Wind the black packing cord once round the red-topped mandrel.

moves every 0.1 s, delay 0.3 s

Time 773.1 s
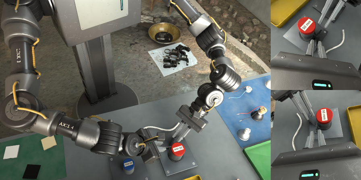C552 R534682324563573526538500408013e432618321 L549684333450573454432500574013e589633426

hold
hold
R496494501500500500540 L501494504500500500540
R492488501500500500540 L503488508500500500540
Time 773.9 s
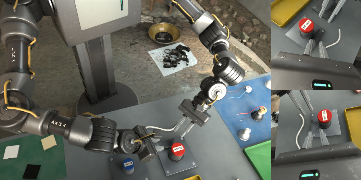C552 R531677324563573526538500408032e428616320 L551679337450574454432500574029e592632428

R485476501 L506476514e514485511
R489483501 L504482511
R494490501 L502491507
hold
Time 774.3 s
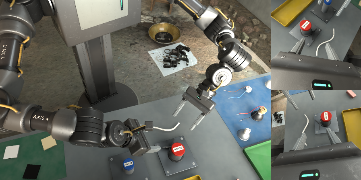C552 R524666325563573526539500408069e420611317 L553668343450573454432500573070e598628433

hold
L500500499
hold
hold
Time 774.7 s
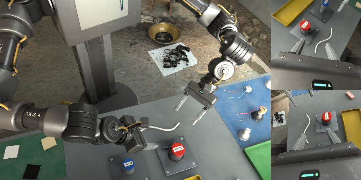C552 R522662325563573527539500408069e417608317 L554664346450574454432500574070e601625436

hold
hold
hold
hold
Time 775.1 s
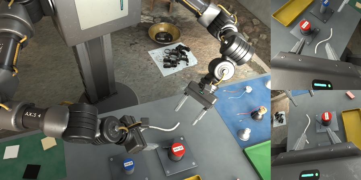C552 R522662325563573527539500408069e417608317 L554664346450574454432500574070e600625436

R500500500
hold
hold
hold
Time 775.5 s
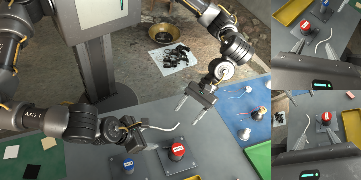C552 R522662325563573527539500408069e417608317 L554664346450574454432500574070e600625435

done
